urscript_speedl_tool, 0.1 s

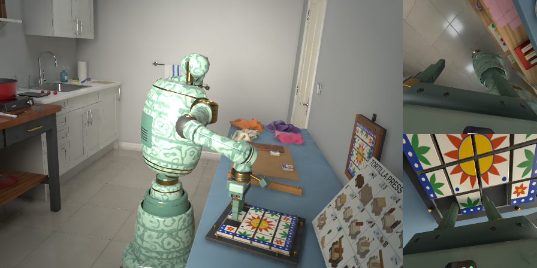R 161 537 987, 1 100 -1, -38 0 -92, 56. L -5 403 2128, 0 100 0, 44 0 -90, 110. Base. Camera 569, 2 26 96, 100 -7 0

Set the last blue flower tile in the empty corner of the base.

speedl(in_tool([0.003, -0.031, -0.062, 0.00, -0.01, -0.04]), a=5) # right
rq_move(102) # right
speedl(in_tool([0.000, 0.000, 0.000, 0.00, 0.00, 0.00]), a=5) # left
rq_move(0) # left
set_base([0.000, 0.000, 0.00])
